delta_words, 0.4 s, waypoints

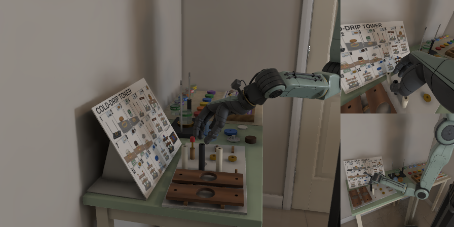R 101 397 1012, -51 83 -24, -44 0 90, 32, tips 20 30 149, 31 81 149, 8 81 149, -13 48 80. Base. Camera 529, 0 30 95, 100 1 0

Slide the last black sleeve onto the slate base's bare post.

R left 2 down 40 close 1t500501500m500500500r500501499 B500500500
